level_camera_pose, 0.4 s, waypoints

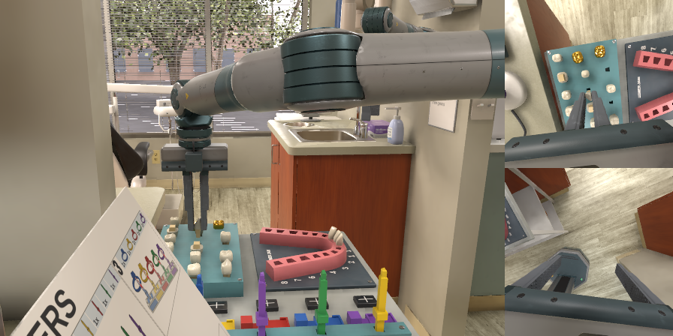R 345 146 1241, 0 100 0, 44 0 90, 128. L -114 325 831, 0 100 0, 100 0 6, 15. Base. Camera 374, 0 24 97, 100 0 0
R586537560500600500544500590128 L472581458500600500600500506015 B500500500

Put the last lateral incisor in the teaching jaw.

L507574454500600500598500482014
